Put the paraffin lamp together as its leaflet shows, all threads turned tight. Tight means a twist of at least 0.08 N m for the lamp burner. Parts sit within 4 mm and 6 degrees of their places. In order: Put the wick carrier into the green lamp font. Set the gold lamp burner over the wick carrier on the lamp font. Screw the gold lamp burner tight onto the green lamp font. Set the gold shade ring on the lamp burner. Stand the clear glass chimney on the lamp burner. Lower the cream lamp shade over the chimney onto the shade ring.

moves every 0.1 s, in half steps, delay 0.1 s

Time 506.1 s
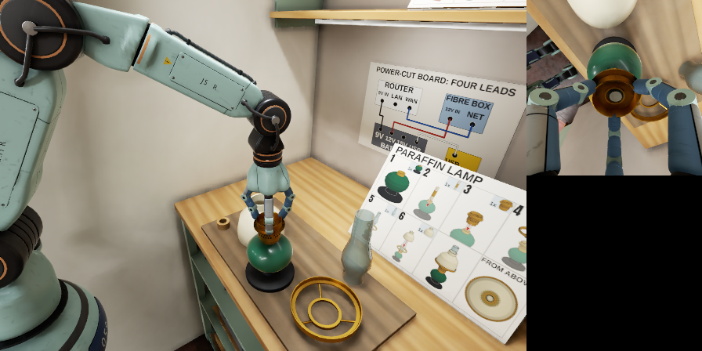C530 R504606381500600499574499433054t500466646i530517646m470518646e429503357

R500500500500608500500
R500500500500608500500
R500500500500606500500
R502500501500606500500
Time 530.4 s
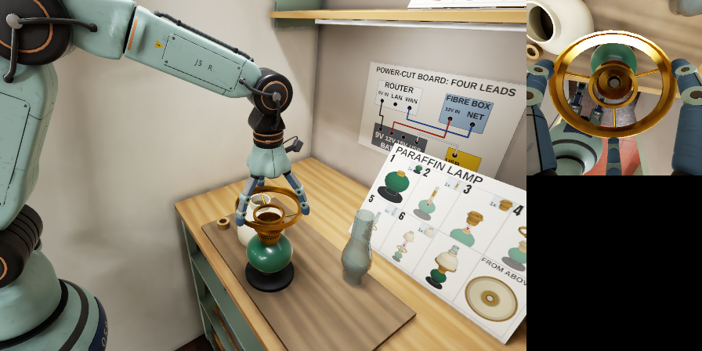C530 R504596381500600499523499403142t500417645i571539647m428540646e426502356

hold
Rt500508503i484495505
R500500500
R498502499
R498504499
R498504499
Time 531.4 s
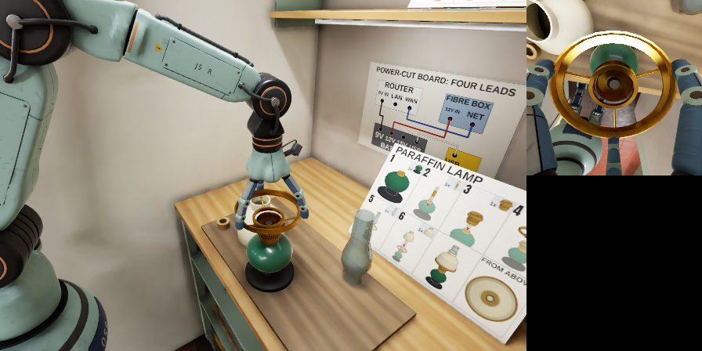C530 R504598380500600499523499403142t500417645i571540647m428540646e426502356

R500506500
R500508500
R500510500
R500510500t501508503m515495505
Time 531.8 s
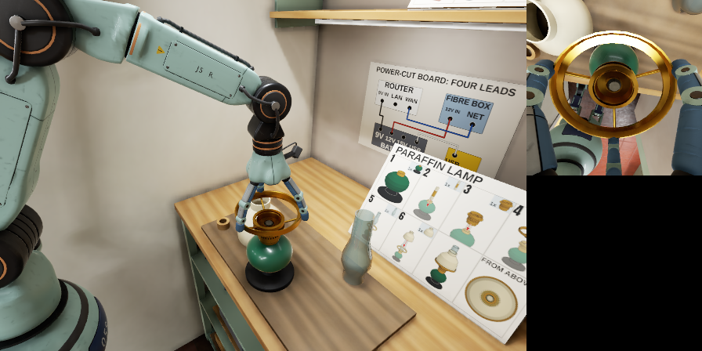C530 R504599380500600499523499403142t500417645i571540647m428540646e427502356

R500510500
R500508500
R500506500
hold
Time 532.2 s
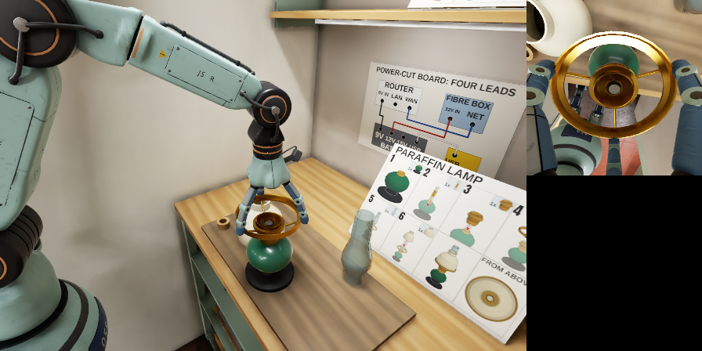C530 R504601380500600499523499403142t500417646i571540646m428541646e427502356

R500500500
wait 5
Rt501506502i487494504m513494504
Rt500503501i495498502m505498502
R500500500500502500500t500499500i501500500m499500500
Rt500497500i502501499m498501499
R500492500t500495498i503502498m496502498
R500484500498498499500t500493496i506504496m494504495
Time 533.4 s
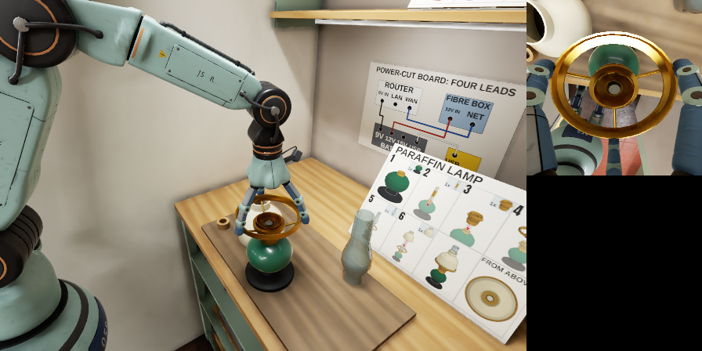C530 R504601380500600500522499402142t500415645i573541646m426542645e427502356

R500472500t500495496m496503496
R500462500t500498499i503502498m499501499
R498466499
R500478500
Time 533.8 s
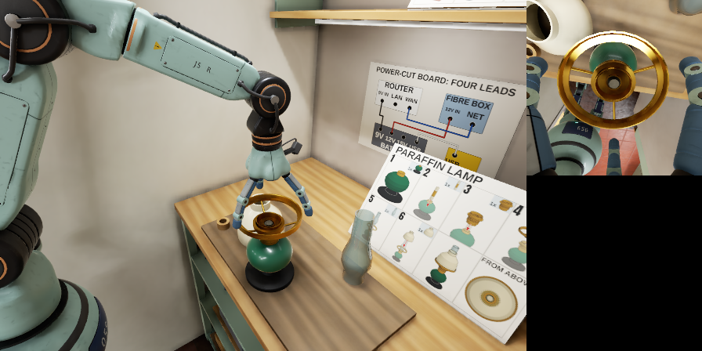C530 R504595380501600499523499403142t500409642i578545642m422545642e425501356

Rt500501500
R500498500
hold
hold
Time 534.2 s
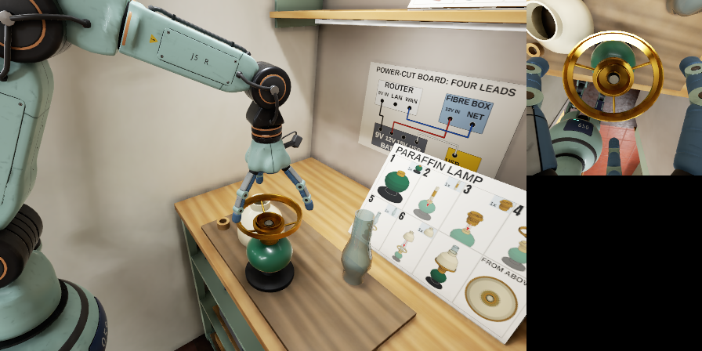C530 R504593380501600499523499403142t500410642i578545642m422544642e424501355

R508492498501500498500t500506503i493496504m506497503
R521484497502500497500t500512504i488493504m511494504
R542480494504494486500t500511504i488494504
R563482491506488473500i490495501m508495502
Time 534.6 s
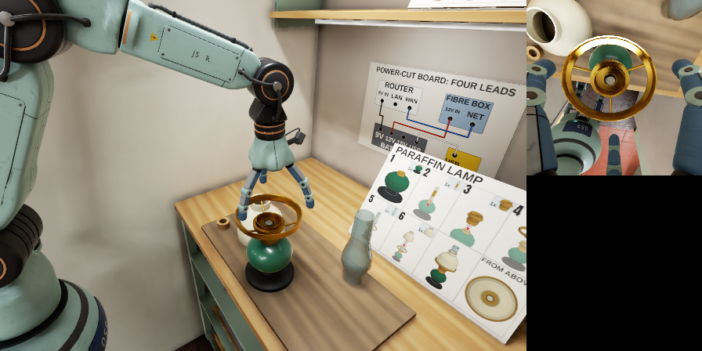C530 R509590380506600501524499403142t500420646i568539646m431540646e425501355

R576484489507480457500t500503501i489494501m512493501
R583488489505472444500t500503500i490494500m512494500
R585490486501468436500t500507500i490494500m511494500
R585492486497470434500t500510500i490494500m510494500
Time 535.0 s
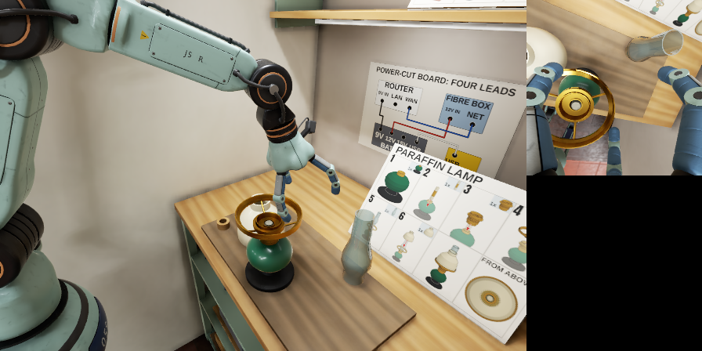C530 R525587378536593508539493408122t500425647i557533647m443533646e423500353

R584496488494474436500t500510500i490494500m511494500
R580498490490476441500t500509500i490494500m511494500
R579502492488482452500t500509500i490494500m511494500
R573508490491492466500t500509500i490494500m510494500
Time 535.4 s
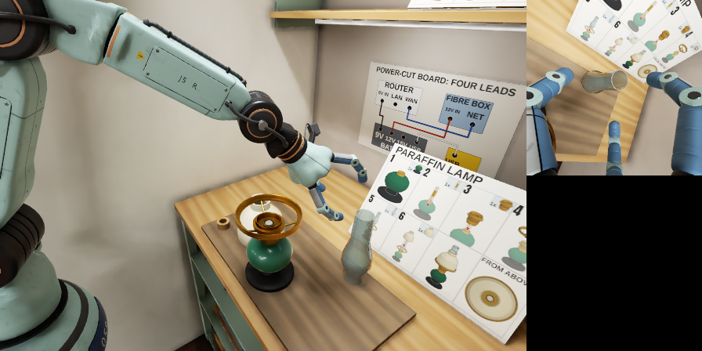C530 R546586375572568514547466419091t500439647i543525647m457525646e426501352

R553514496496496481500t500509500i490494500m510494500
R529518500t500510500i496498500m504497500
R511512498t500510500i495498500m504497500
Rt500511500i496498500m503498500
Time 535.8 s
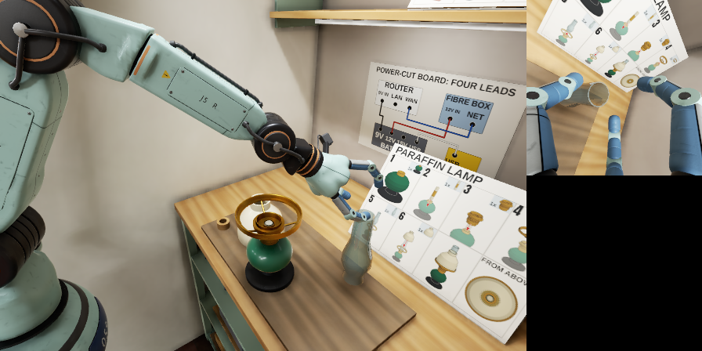C530 R554588375577562514546461420072t500450647i536520647m465520647e431504353

R500500500t500511500i497498500
Rt500508498i489493497m511494497
Rt500504500i499500500m501500500
R502504501
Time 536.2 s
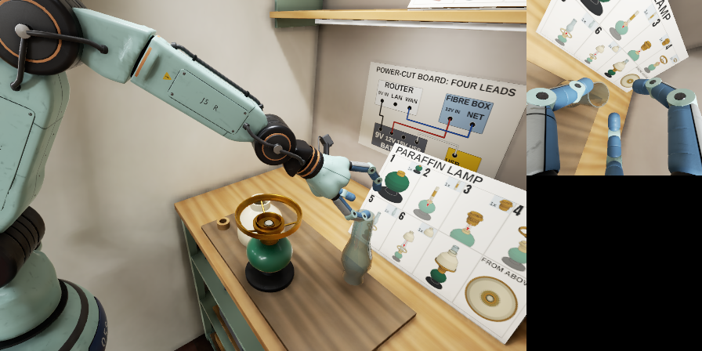C530 R554589375578562514545461420052t500463646i528516646m472516645e432504353

R503510502
R506518502
R511526502i501500500
R515536503
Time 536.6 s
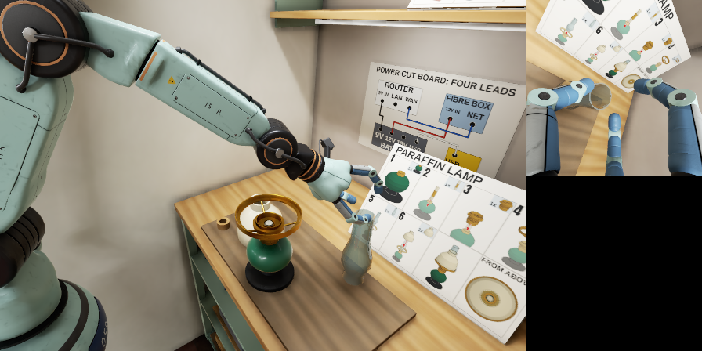C530 R555591375578562514545461420058t500463647i531519647m469518647e433505353

R517540504
R512534503
R508520503
R503508499499500497500
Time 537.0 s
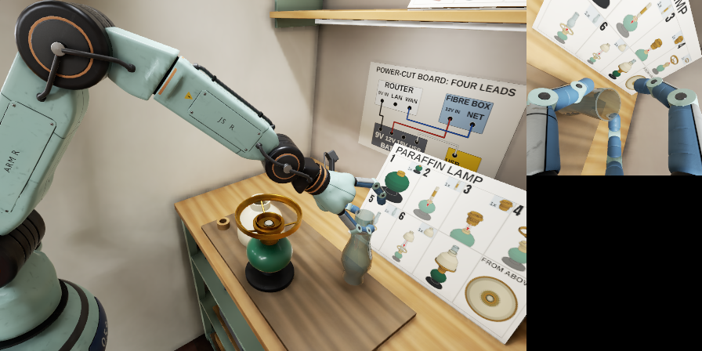C530 R558599376577562514546461420058t500463647i532518647m469518647e439510355

R500502500
hold
hold
Rt500507500m509495500
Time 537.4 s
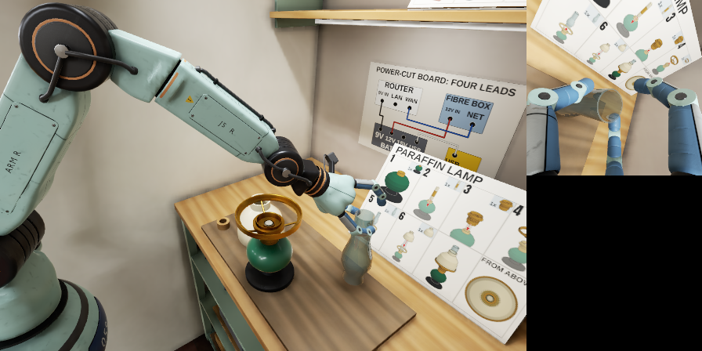C530 R558600376578561514545460420058t500463647i532518647m469518647e440510355

Rm511493500
Rm510494500
Rt500505499m511493499
Rt500508498m512491498
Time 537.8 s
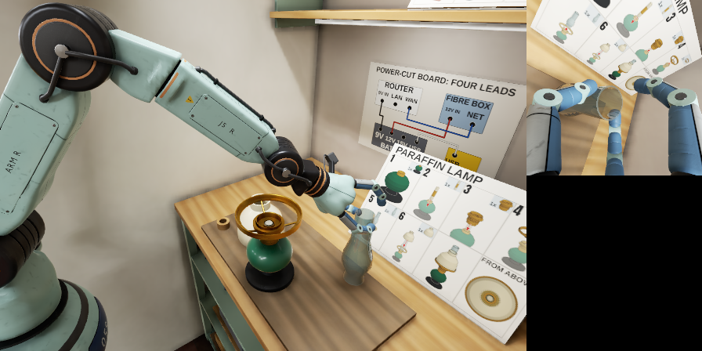C530 R558600376578561514545460420050t500467648i532518647m476516648e440510355

Rt500510497m512491497
Rt500513496
Rt500514495m509490496
Rt500515494
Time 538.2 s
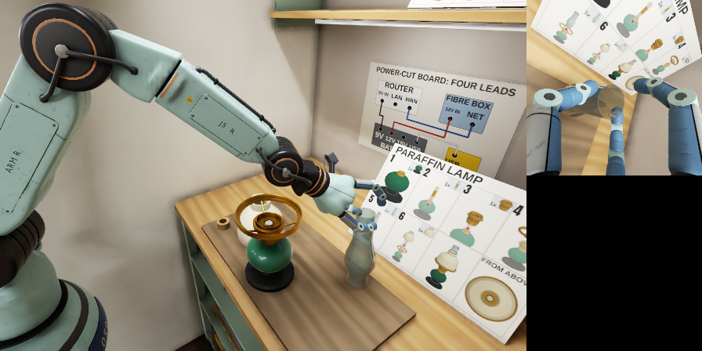C530 R558600376578561514545460420047t500469647i532518647m479517649e440510355

hold
hold
R500494500
R500488500
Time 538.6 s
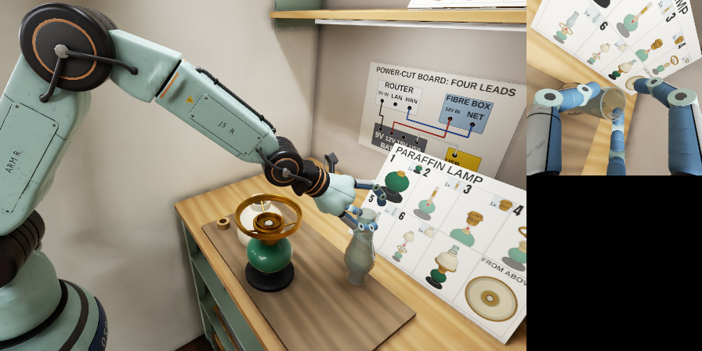C530 R558600376578561514545460420047t500472645i532518647m479519649e440510355

R500476500
R498466499
R498458499
R498456499
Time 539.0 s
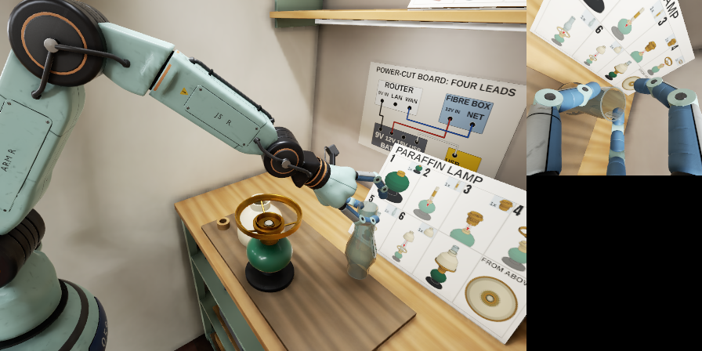C530 R558594376578561514545460420047t500472645i532518647m479519649e437508354

R497448501
R492442502
R486424503500500500500
R479410503
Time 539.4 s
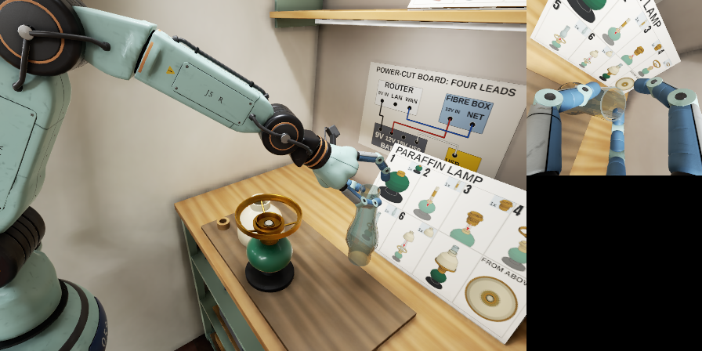C530 R557579376578561514545460420047t500472645i532518647m479519649e430503353

R467400503501498503500
R455396504499496502500
R436400506500496500500
R420412510500494500500
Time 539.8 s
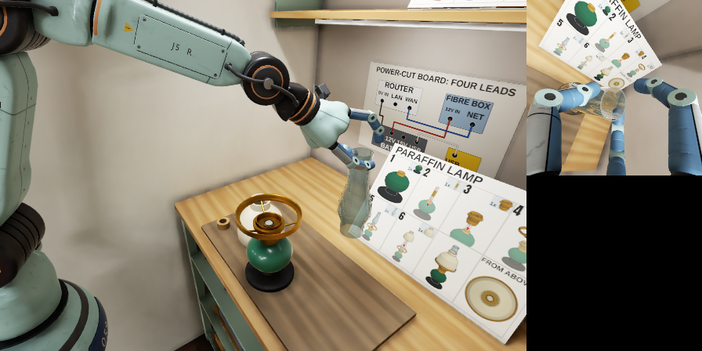C530 R546557377578561516547460421047t500472645i532518647m479519649e415496350

R405430510500494500500
R394448510500492500500
R391470510501492503500
R393486512501492503500
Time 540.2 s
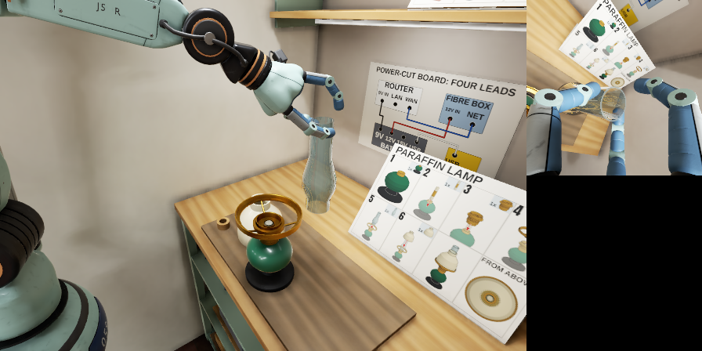C530 R524545379577561520551460424047t500472645i532518647m479519649e393491345

R405502510499492502500
R421514508499492502500
R444524506501494503500
R466528504502496501500
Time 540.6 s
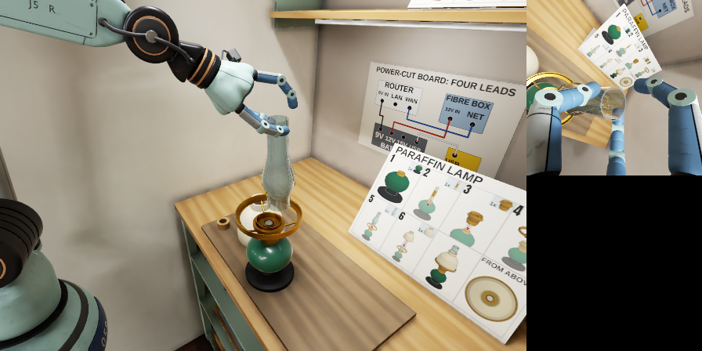C530 R508546381575561523555460427047t500472645i532518647m479519649e380490341

R484532502
R494530501
R500522500499500502500
R500512500
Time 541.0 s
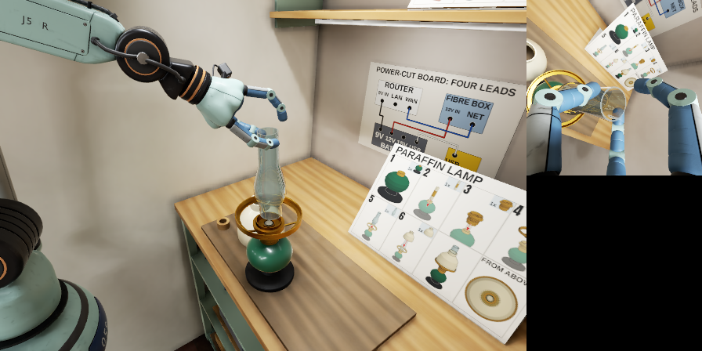C530 R505553381575562525556461427047t500472645i532518647m479519649e378490340

R500506500
hold
hold
hold
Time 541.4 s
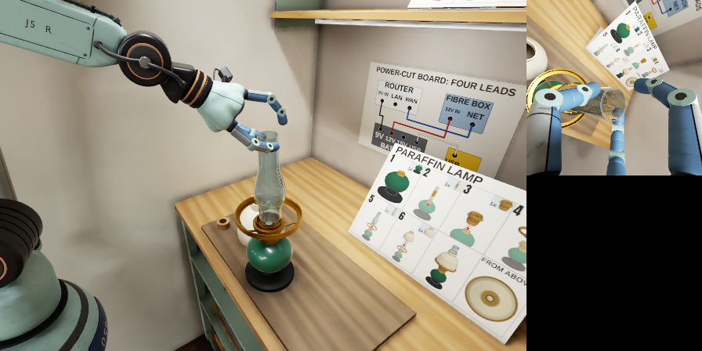C530 R505554381575562524556461427047t500472645i532518647m479519649e378490340

hold
R498502499
R496504500
R496504500
